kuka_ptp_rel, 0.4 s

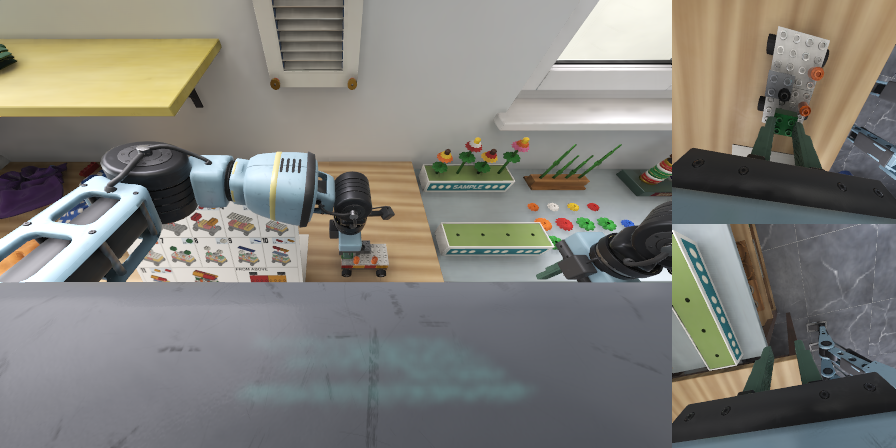R joints 108 100 -109 133 -101 79 -56, 261 -437 172, 0 1 -100, -100 -1 0, 30. L joints 91 8 -102 93 -103 77 -2, 385 -30 93, 0 0 -100, -100 0 0, 25. Torso joints 492. Base. Head 0 57. Camera 116 0 623, 55 0 -84, 0 -100 0

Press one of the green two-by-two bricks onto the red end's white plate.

L: PTP_REL {A1 0.32, A2 0.05, A3 0.26, A4 0.32, A5 0.30, A6 0.32, A7 0.13}
L: GRIP(9.7)
